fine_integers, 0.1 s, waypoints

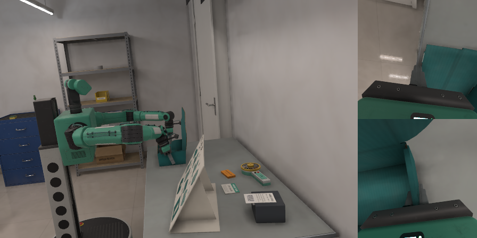R 599 -201 22, 33 -5 -94, -14 -99 1, 9. L 664 249 13, -2 -1 -100, -13 -99 2, 0. Base. Camera 347 -1884 647, 18 96 -21, 98 -20 -9
59907,-20094,2178,30607,-2063,5264,945,66419,24891,1259,31194,-2075,-254,0,0,0,0

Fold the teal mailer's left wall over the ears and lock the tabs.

60081,-20329,-204,30335,-2046,5905,723,66500,24243,1253,31281,-2027,-118,0,4,1,-4
